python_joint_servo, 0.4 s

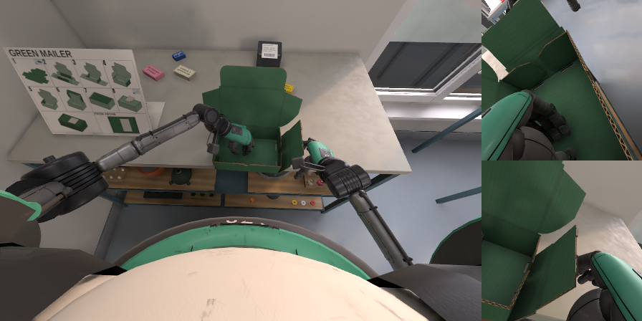R joints -25 27 -12 131 -2 -54 47, 363 -178 863, 18 21 -96, 97 -20 13, 94, tips 15 -7 124, 21 102 125, 4 101 125, -13 102 122, -28 101 104. L joints 39 28 -62 82 70 -56 -47, 427 18 798, 0 4 -100, -11 99 4, 16, tips 15 -31 125, 21 -62 125, 4 -62 125, -12 -62 121, -27 -65 109. Torso joints 347. Base. Head 2 60. Camera 79 3 1386, 47 2 -88, 4 -100 0
right.servo_j([-0.438, 0.466, -0.203, 2.278, -0.031, -0.940, 0.813])
right.gripper.move(0.094)
right.move_thumb(0.015, -0.007, 0.124)
right.move_index(0.021, 0.102, 0.125)
right.move_middle(0.004, 0.101, 0.125)
right.move_ring(-0.013, 0.102, 0.122)
right.move_little(-0.028, 0.101, 0.104)
left.servo_j([0.680, 0.481, -1.081, 1.435, 1.226, -0.974, -0.824])
left.gripper.move(0.016)
left.move_thumb(0.015, -0.031, 0.125)
left.move_index(0.021, -0.062, 0.125)
left.move_middle(0.004, -0.062, 0.125)
left.move_ring(-0.012, -0.062, 0.121)
left.move_little(-0.027, -0.065, 0.109)
torso.move(0.347)
base.move(0.000, 0.000, 0.000)
head.move(0.037, 1.047)

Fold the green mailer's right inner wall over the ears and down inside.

right.servo_j([-0.428, 0.216, -0.417, 2.198, -0.618, -0.913, 0.981])
right.gripper.move(0.085)
right.move_thumb(0.015, -0.002, 0.124)
right.move_index(0.021, 0.096, 0.125)
right.move_middle(0.004, 0.096, 0.125)
right.move_ring(-0.013, 0.097, 0.122)
right.move_little(-0.028, 0.096, 0.106)
left.servo_j([0.673, 0.464, -1.099, 1.401, 1.207, -0.967, -0.829])
left.gripper.move(0.027)
left.move_index(0.023, -0.082, 0.128)
left.move_middle(0.004, -0.063, 0.125)
head.move(0.036, 1.045)
